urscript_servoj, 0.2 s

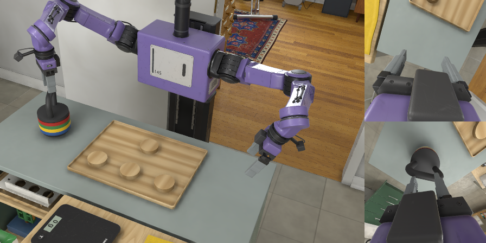R joints 140 49 52 89 -22 -115 -79, 519 -302 211, 0 0 -100, 54 84 0, 46. L joints 136 74 55 73 -16 -118 -35, 502 483 181, 12 -42 -90, -96 -26 0, 94. Torso joints 698. Base. Camera 1479 670 1040, -73 -33 -60, -45 89 6
servoj([2.4393, 0.8511, 0.9124, 1.5506, -0.3785, -2.0092, -1.3780]) # right
rq_move(131) # right
servoj([2.3662, 1.2928, 0.9542, 1.2702, -0.2845, -2.0581, -0.6137]) # left
rq_move(1) # left
set_torso([0.698])
set_base([0.000, 0.000, 0.0000])

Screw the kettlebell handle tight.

servoj([2.3213, 0.8999, 1.0844, 1.5502, -0.4072, -2.1148, -1.9024]) # right
servoj([2.3669, 1.2922, 0.9543, 1.2697, -0.2837, -2.0594, -0.6127]) # left
rq_move(0) # left
set_base([0.000, 0.000, -0.0001])
